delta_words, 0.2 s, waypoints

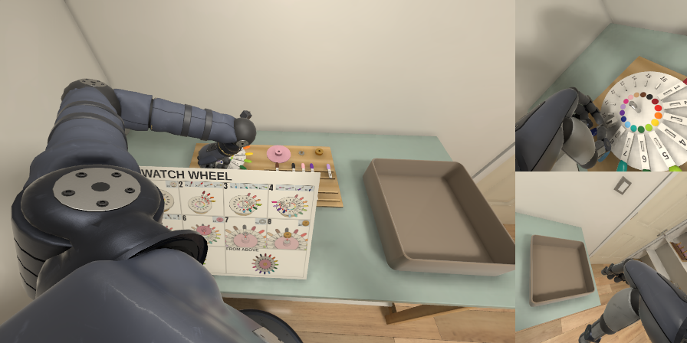R 422 228 114, 0 100 0, 68 0 74, 96, tips 15 -12 123, 21 106 124, 4 106 125, -13 107 122, -28 104 102. L -138 583 478, -1 100 0, 97 1 -24, 0, tips 18 -35 106, 19 -55 108, 6 -44 71, -10 -41 63, -21 -39 57. Base. Head 43 51. Camera 645, 0 78 62, 100 0 0

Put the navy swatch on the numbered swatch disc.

R right 0 L down 4 near 1 cw 1 tipleft 1t499499500i500502499m500500500r500500500l501500501 B500500500 E500500
